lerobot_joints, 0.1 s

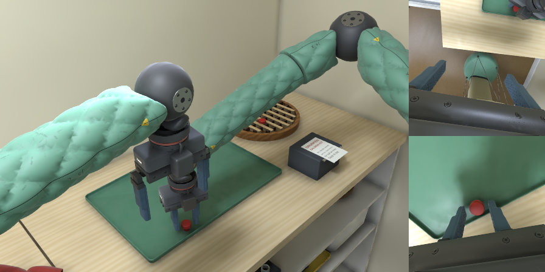R joints 108 19 -116 108 -80 66 96, 676 66 32, 0 0 -100, -22 -98 0, 42. L joints 113 55 -86 134 -65 97 -99, 506 183 297, 0 0 -100, 0 -100 0, 110. Torso joints 608. Camera 32 442 769, 69 -48 -54, -59 -81 -4
{"right_j1.pos": 108.1, "right_j2.pos": 18.9, "right_j3.pos": -116.5, "right_j4.pos": 108.1, "right_j5.pos": -79.6, "right_j6.pos": 65.8, "right_j7.pos": 95.7, "right_grip.pos": 38, "left_j1.pos": 112.7, "left_j2.pos": 54.6, "left_j3.pos": -85.5, "left_j4.pos": 133.7, "left_j5.pos": -64.9, "left_j6.pos": 97.2, "left_j7.pos": -98.8, "left_grip.pos": 100, "t1.pos": 607.8}

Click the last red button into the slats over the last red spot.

{"right_j1.pos": 108.1, "right_j2.pos": 18.9, "right_j3.pos": -116.5, "right_j4.pos": 108.0, "right_j5.pos": -79.5, "right_j6.pos": 65.9, "right_j7.pos": 95.6, "right_grip.pos": 2, "left_j1.pos": 112.6, "left_j2.pos": 54.6, "left_j3.pos": -85.6, "left_j4.pos": 133.7, "left_j5.pos": -65.0, "left_j6.pos": 97.2, "left_j7.pos": -98.8, "left_grip.pos": 100, "t1.pos": 607.8}
